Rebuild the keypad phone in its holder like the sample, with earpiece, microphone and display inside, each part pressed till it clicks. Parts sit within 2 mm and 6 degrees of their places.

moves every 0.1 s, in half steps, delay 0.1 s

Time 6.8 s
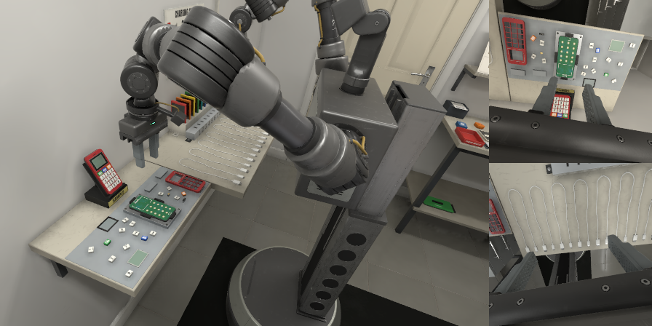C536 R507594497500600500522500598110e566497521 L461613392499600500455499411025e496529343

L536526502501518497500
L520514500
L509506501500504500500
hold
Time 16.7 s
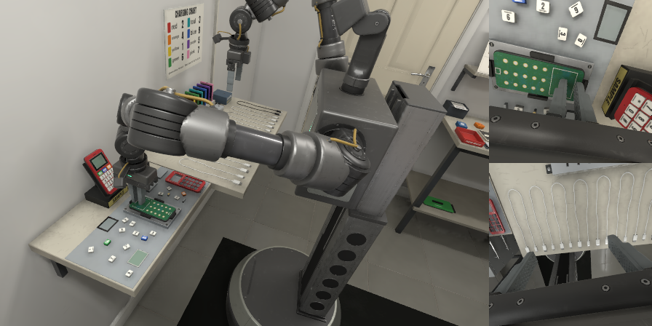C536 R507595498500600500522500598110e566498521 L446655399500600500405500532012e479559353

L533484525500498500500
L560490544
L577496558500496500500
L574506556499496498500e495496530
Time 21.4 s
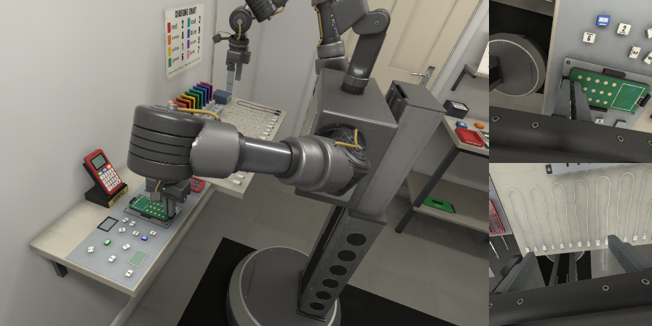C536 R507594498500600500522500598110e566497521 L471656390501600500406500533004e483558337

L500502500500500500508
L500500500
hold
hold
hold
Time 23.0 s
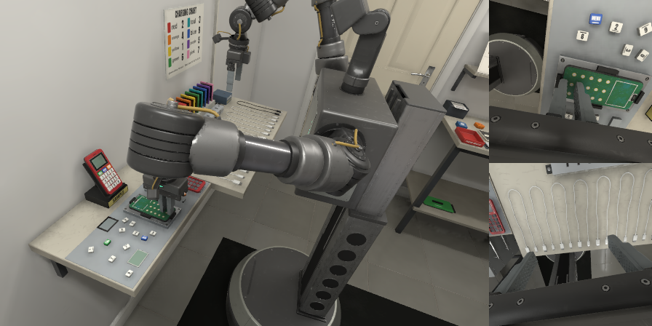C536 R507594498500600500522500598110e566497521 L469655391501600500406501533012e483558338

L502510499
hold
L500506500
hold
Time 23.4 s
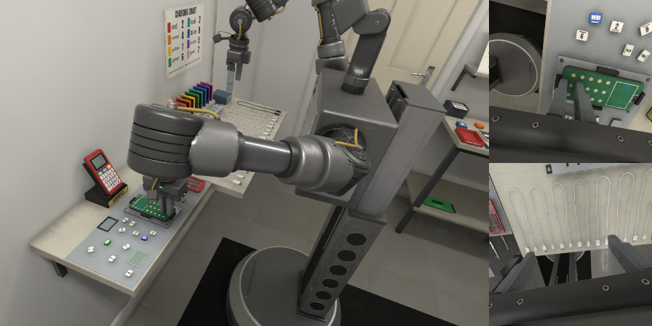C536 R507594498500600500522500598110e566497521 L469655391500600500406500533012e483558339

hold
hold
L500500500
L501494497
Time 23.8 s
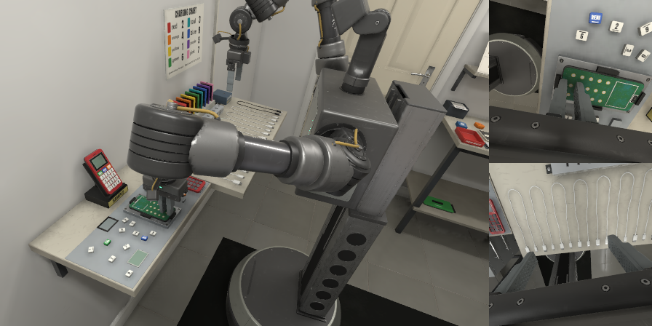C536 R507595498500600500522500598110e566497521 L469655391501600500406501533012e483558339

L496486484
L489482463501500502530
L480488428e528492444
L474496398500498500500
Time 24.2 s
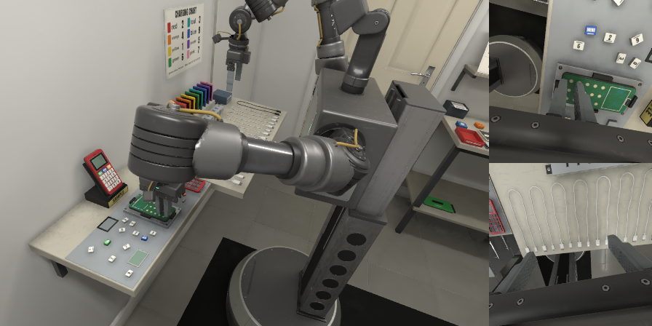C536 R507595498500600500522500598110e566497521 L467653384500600500406500533013e486557332

L466500380
L465502376
L471506397
L480512428e524508464
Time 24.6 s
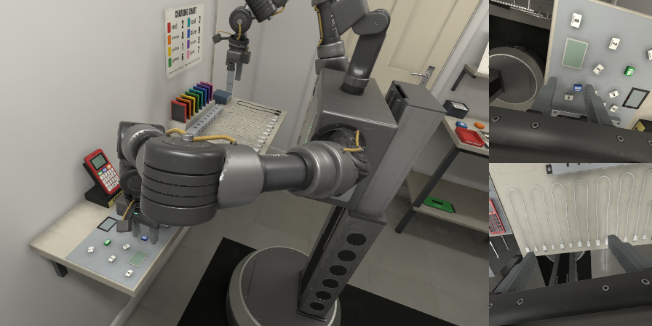C536 R507594497500600500522500598110e566497521 L460653360501600501405500532042e495560316

L490514461
L496512486
L499508498
hold
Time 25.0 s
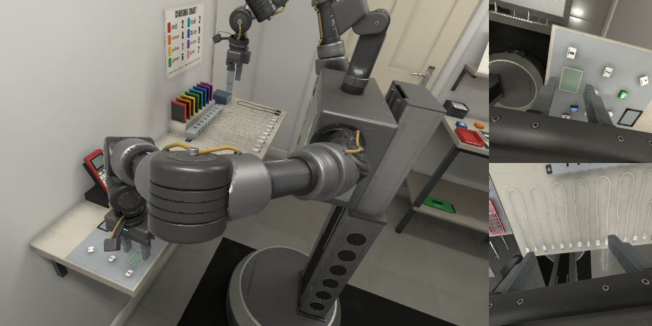C536 R507594498500600500522500598110e566497521 L459656355500600500405500532042e496561314

hold
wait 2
L501502502
L501508502e498514496
L500518500e496528495
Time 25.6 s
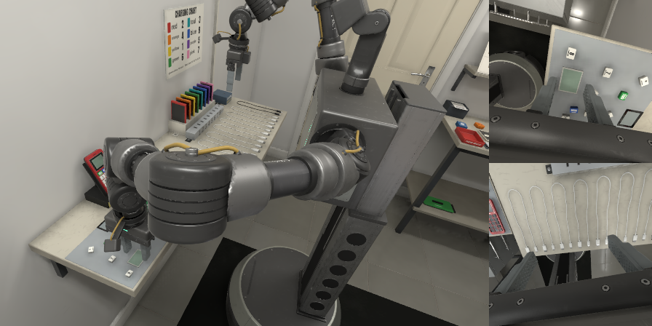C536 R507594498500600500522500598110e566497521 L459656355500600500405500532042e496562314

L501526497
L502522499
L500514500
hold
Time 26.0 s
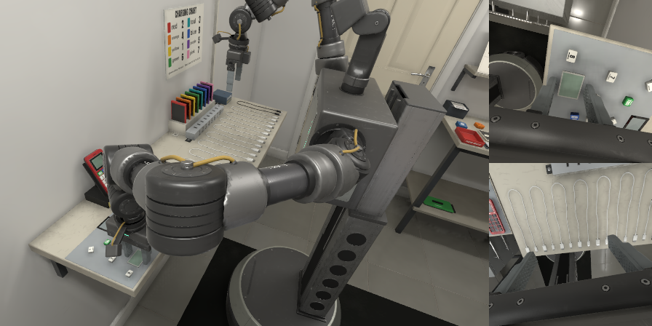C536 R507594497500600500522500598110e566497521 L459660355500600500405500532042e495566314

hold
hold
L500502500500500500496
hold
hold
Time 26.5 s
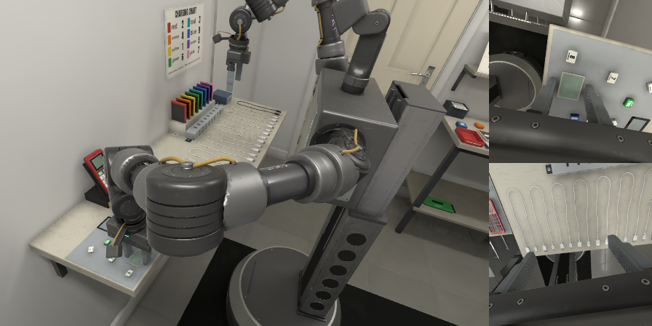C536 R507594498500600500522500598110e566497521 L459661355500600500405500532040e495566313

L500502500500500500496
L500502500500500500496
L500502500500500500496
L500502500500500500496
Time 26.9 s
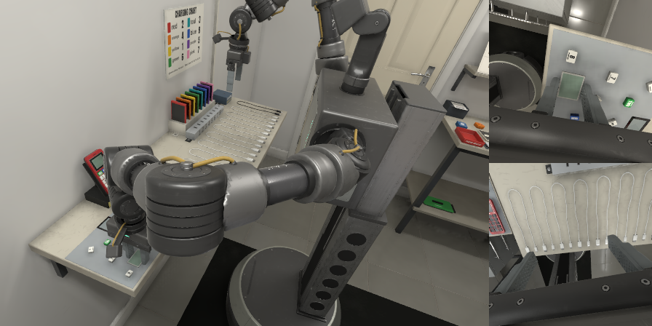C536 R507594498500600500522500598110e566497521 L459661355500600500405500532033e495566314

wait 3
L499496509
L496486521
L489470550
L482460580
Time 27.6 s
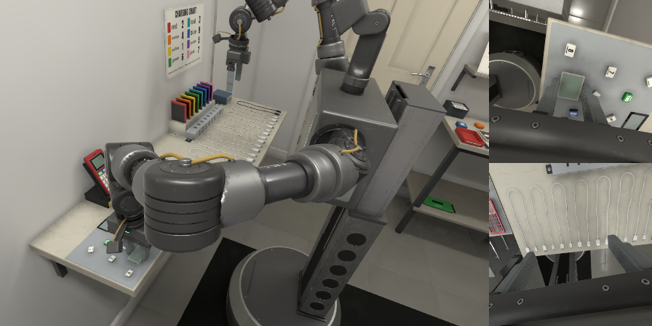C536 R507594497500600500522500598110e566497521 L458658359500600500405500532033e493564317

L476464606
L474478622
L473492625e451488610
L473498620e459494607
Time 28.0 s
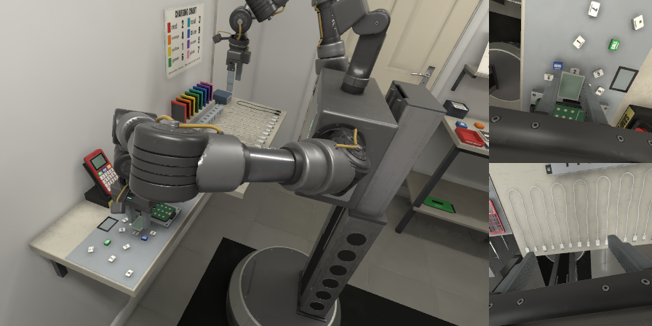C536 R507594498500600500522500598110e566497521 L452653383500600500405500532033e483560336

L479500594e471498586
L486502565
L493504534
L497506512
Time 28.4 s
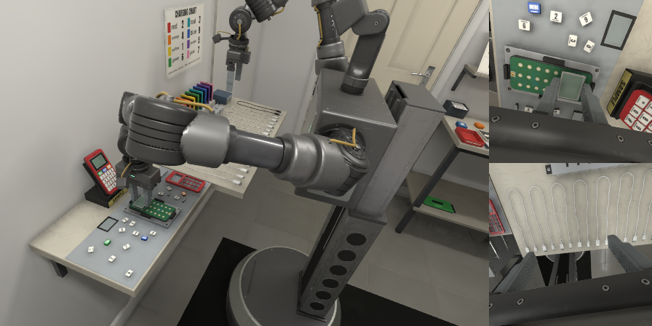C536 R507594498500600500522500598110e566497521 L449653398500600500405500532033e479561350

hold
L502502499
hold
hold
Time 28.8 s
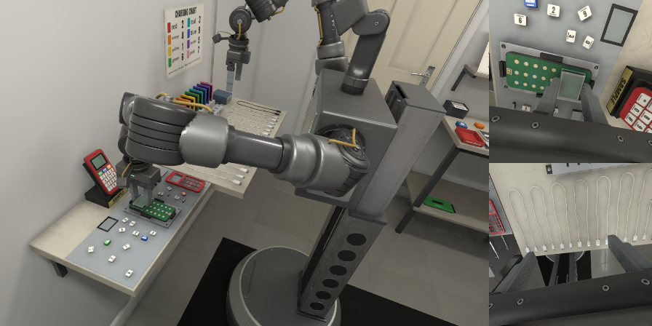C536 R507594497500600500522500598110e566497521 L449654398500600500405500532033e479561350

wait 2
L500502500500502500500
L498502501
L500504500
L500506500
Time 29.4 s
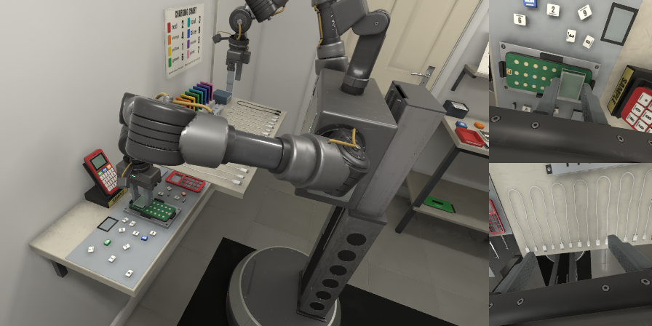C536 R507594498500600500522500598110e566498521 L449654398500600500406500533033e479561350

L500508500
hold
hold
L500502500500500500510
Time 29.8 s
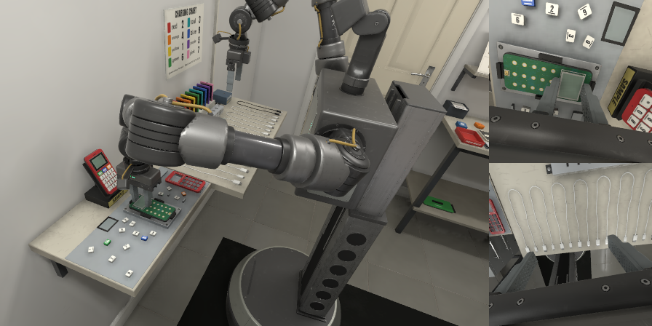C536 R507594498500600500522500598110e566497521 L449655398500600500406500533033e479562350

L500500500500500500506
hold
hold
hold
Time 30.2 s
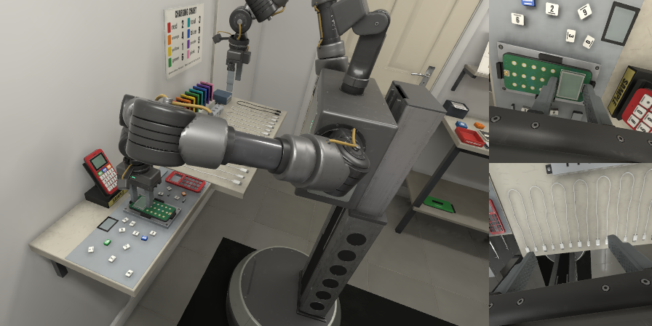C536 R507594498500600500522500598110e566498521 L449655398500600500406500533039e479562350

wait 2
L500498500
L500494500
L504492498
L507496497
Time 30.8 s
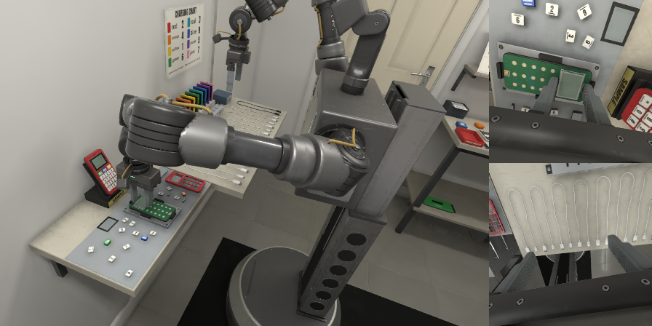C536 R507594498500600500522500598110e566498521 L449655398500600500406500533039e479561350

L516498496
L525500492
L525500492
L519502494
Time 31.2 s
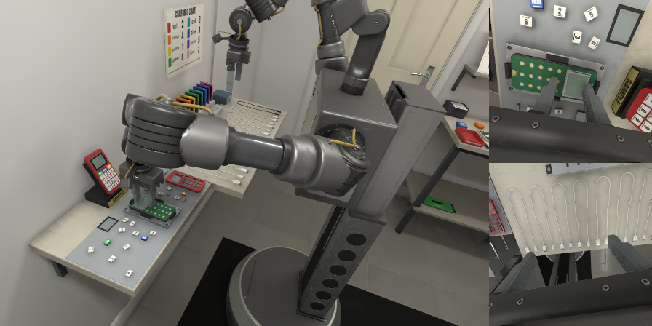C536 R507594498500600500522500598110e566498521 L453654397500600500406500533039e480561347

L511506495
L504512498
L500514500
L500514500
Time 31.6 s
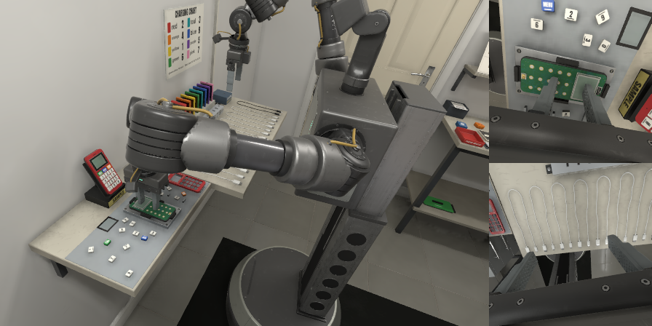C536 R507594498500600500522500598110e566497521 L454655396500600500406500533039e480562346

L500514500
hold
hold
L500506500
L500500500
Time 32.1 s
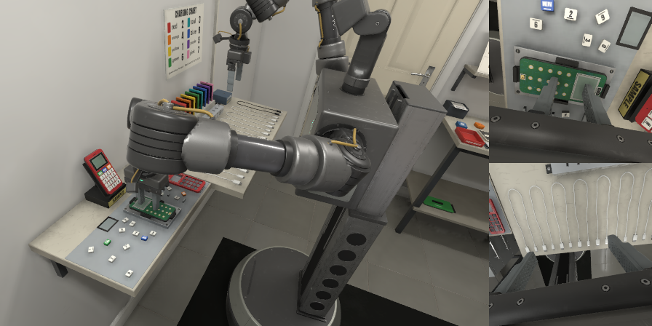C536 R508594498500600500522500598110e566498521 L454655396499600500406499533039e480562345

L500490500
L503482503499504498529
L511482515500520500500
L520492533500542500500
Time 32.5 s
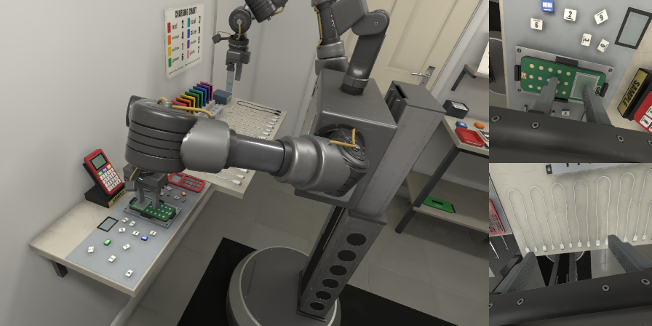C536 R507594497500600500522500598110e566498521 L455653396500600500406500535039e480560346

L534498555500570500500e494482546
L544500573500594500500e494474561
L551498585500610500500e493478570
L555498588500616500500e494484579
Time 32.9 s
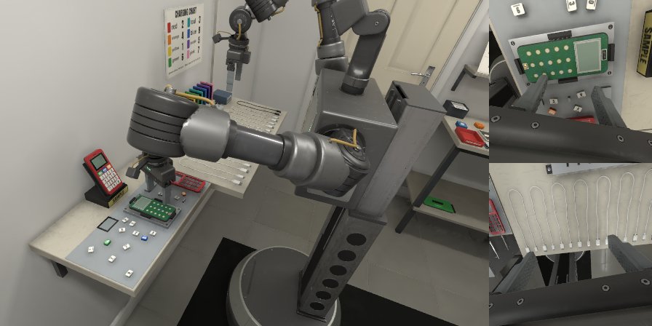C536 R507594497500600500522500598110e566497521 L462653408500600500438500579068e479556358

L554500586500616500500e498484581
L552500580500610500500
L541500565500586500500
L529500547500560500500
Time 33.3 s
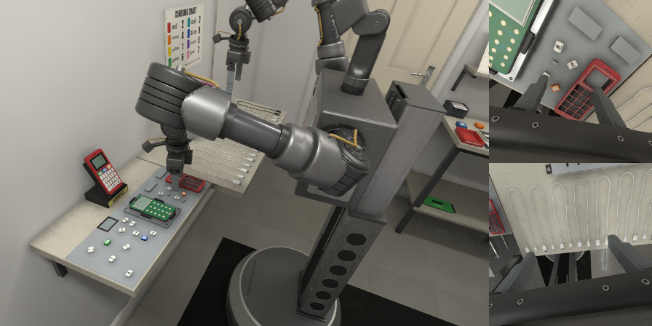C536 R507594498500600500522500598110e566497521 L473653425499600500512500599068e479553373

L516502523500532500500
L506502508502512499500
hold
hold
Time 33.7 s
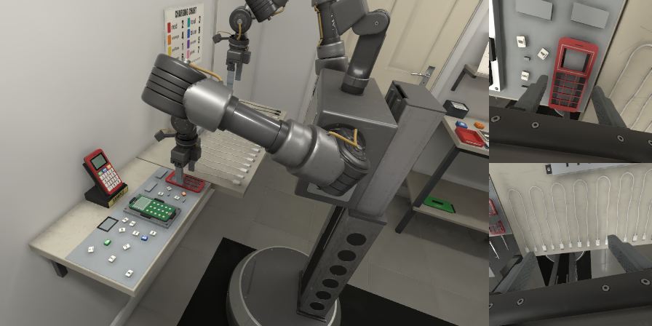C536 R507594498500600500522500598110e566497521 L476653430500600500533500595068e479553376

L500500500500500500500
hold
hold
hold
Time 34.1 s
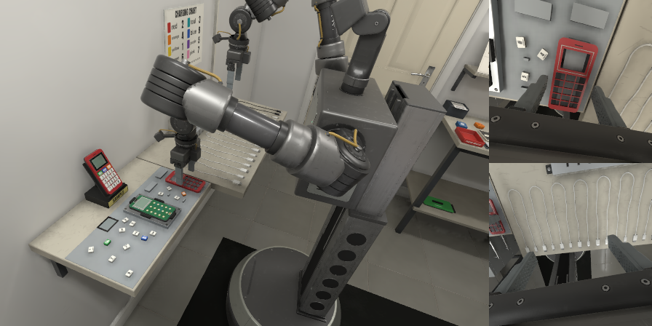C536 R507594498500600500522500598110e566497521 L475653430500600500533500594068e479553376

L499502498
L499504498
L501510497
L502516499
L500520500
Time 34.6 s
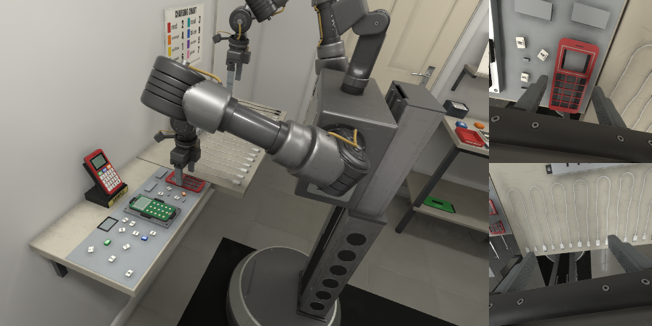C536 R507594498500600500522500598110e566497521 L476654430500600500533500595068e478555376

L500520500
L500514500
L500506500
L500502500
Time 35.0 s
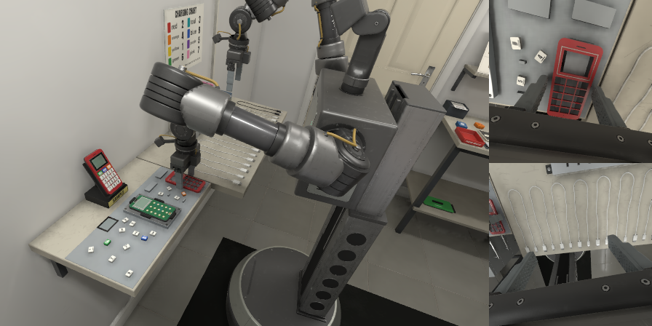C536 R507594498500600500522500598110e566497521 L475658430500600500533500595068e478557377

L500500500500500500494
L500500500
hold
L500500500500500500494
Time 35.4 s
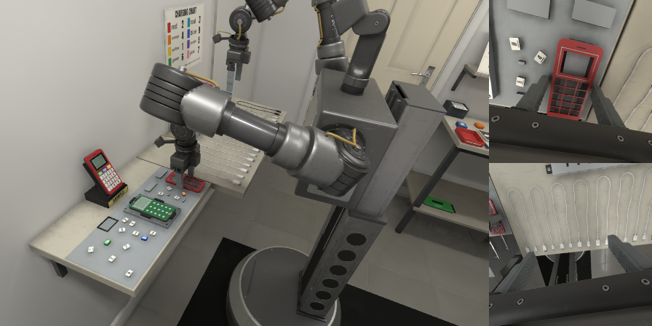C536 R507594498500600500522500598110e566497521 L475658430500600500533500595062e478557377

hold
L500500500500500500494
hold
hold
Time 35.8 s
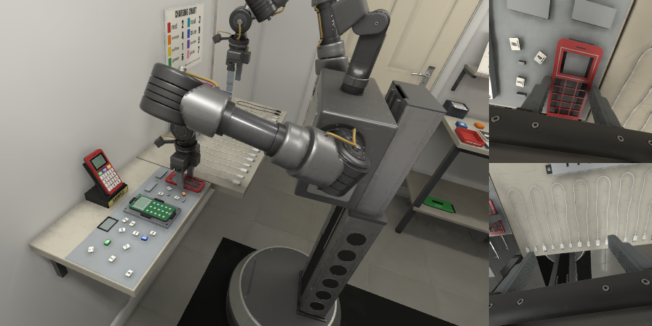C536 R507594498500600500522500598110e566497521 L475658430500600500533500594057e478557377

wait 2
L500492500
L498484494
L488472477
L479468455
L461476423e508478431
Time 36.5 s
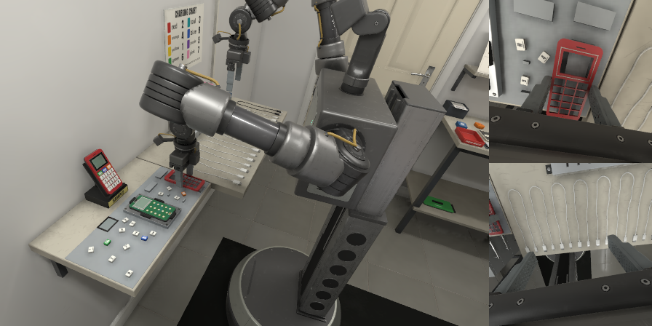C536 R507595498500600500522500598110e566497521 L474654427500600500533500595058e478554371

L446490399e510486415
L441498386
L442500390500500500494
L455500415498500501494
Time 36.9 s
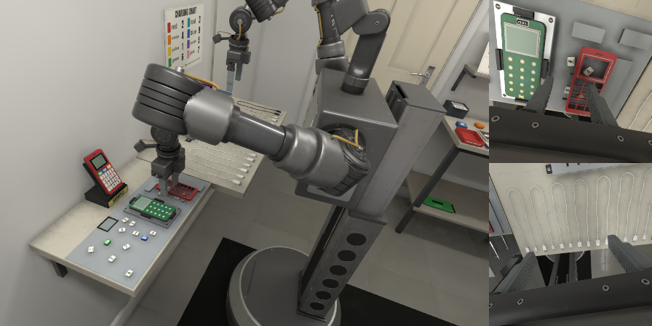C536 R507595497500600500522500598110e566497521 L463652407500600501533499594052e481553353

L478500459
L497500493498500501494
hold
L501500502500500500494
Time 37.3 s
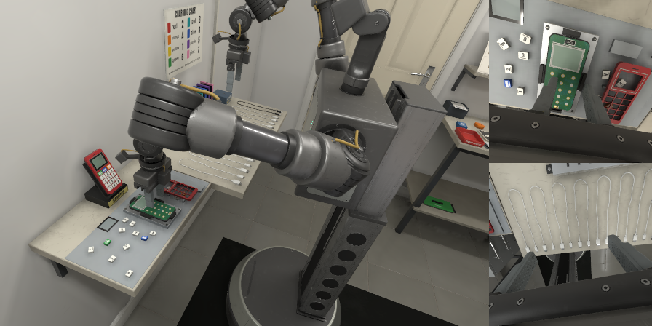C536 R507594498500600500522500598110e566497521 L459652399500600500533500594040e481553349

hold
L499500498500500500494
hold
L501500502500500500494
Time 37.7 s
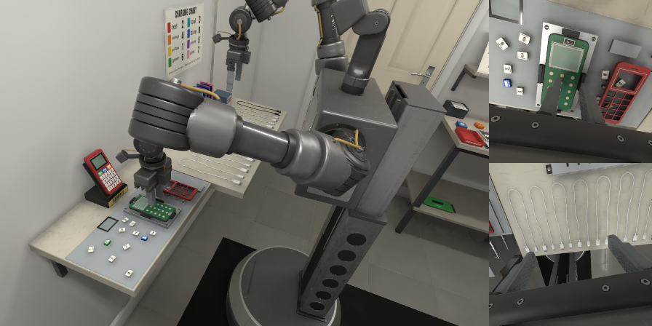C536 R507594497500600500522500598110e566497521 L459652398500600500533500594028e481553349

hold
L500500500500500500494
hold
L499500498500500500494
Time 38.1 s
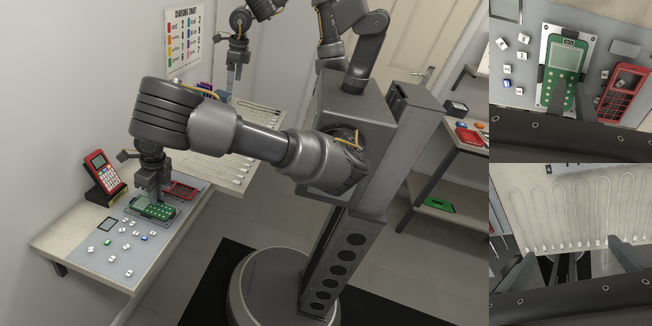C536 R507594498500600500522500598110e566497521 L459652399500600500533500594016e481553349

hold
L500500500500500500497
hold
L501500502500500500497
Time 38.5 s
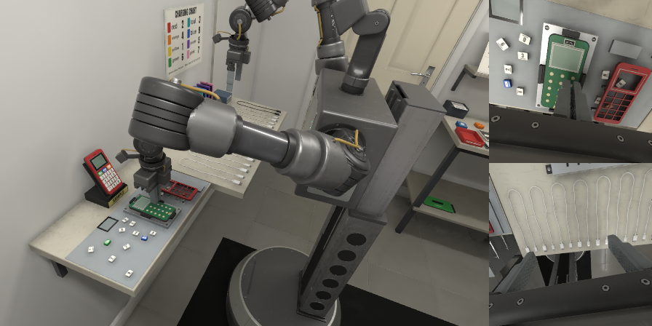C536 R507594498500600500522500598110e566497521 L459652398500600500533500594003e481553349

L504498505
L507498512
L518500532
L529500553500500500540
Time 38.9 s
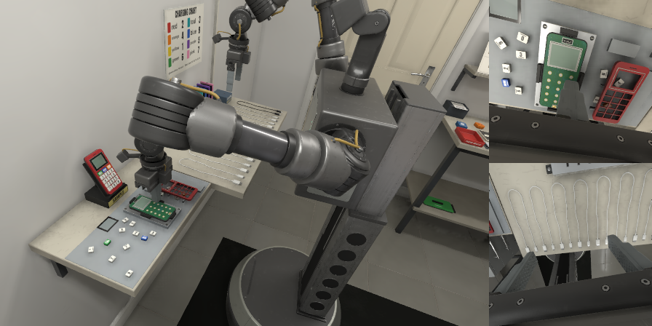C536 R507594497500600500522500598110e566497521 L460652400500600500533500594000e481553351

L539500570500500500540
L543500581500500500540
L539500570500500500540
L528502551500500500540
